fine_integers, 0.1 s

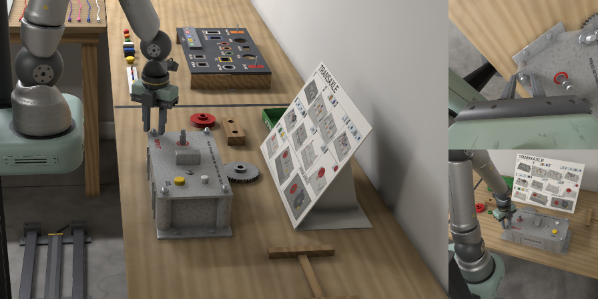R 322 -30 117, 0 0 -100, 87 -50 0, 31. Camera 173 -1766 957, 17 87 -46, 99 -16 6
32175,-3020,11705,27206,15688,-61,3057

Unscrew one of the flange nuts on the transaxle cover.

32176,-3020,11505,27205,15686,-51,3057
